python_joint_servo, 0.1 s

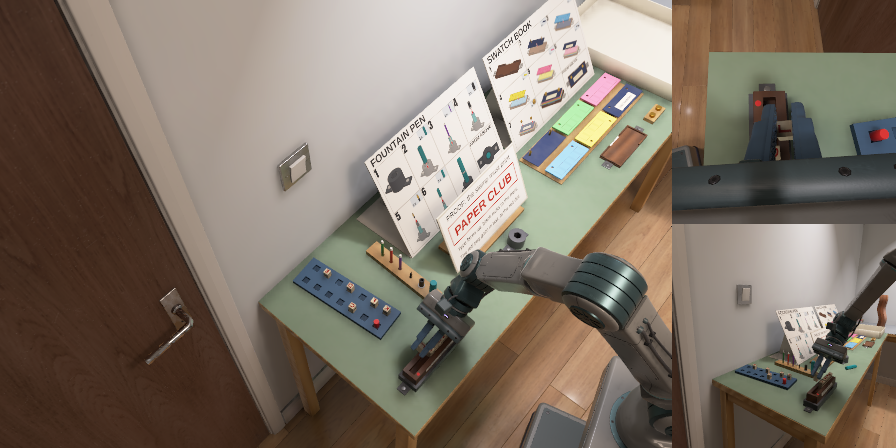R joints -18 30 -33 121 80 59 29, 544 71 98, 29 63 -72, 95 -25 17, 13. Torso joints 455. Base. Camera 350 627 1389, 33 -48 -81, -88 -47 -7
arm.servo_j([-0.306, 0.520, -0.568, 2.107, 1.399, 1.027, 0.514])
arm.gripper.move(0.013)
torso.move(0.455)
base.move(0.000, 0.000, 0.000)

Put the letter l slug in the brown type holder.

arm.servo_j([-0.299, 0.534, -0.555, 2.143, 1.436, 1.016, 0.459])
arm.gripper.move(0.000)
